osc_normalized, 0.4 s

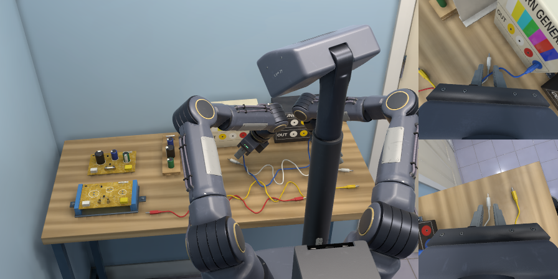R 539 -231 60, -11 -51 -85, -98 20 1, 22. L 601 80 60, 34 42 -84, 77 -64 0, 22. Base. Camera -735 232 1165, 79 -3 -61, -7 -100 -4

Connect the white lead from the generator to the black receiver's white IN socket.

[-0.006, -0.011, -0.020, 0.000, 0.000, 0.000, 0.60, 0.015, 0.014, -0.010, 0.000, 0.001, 0.007, 0.61, 0.000, 0.000, 0.000]
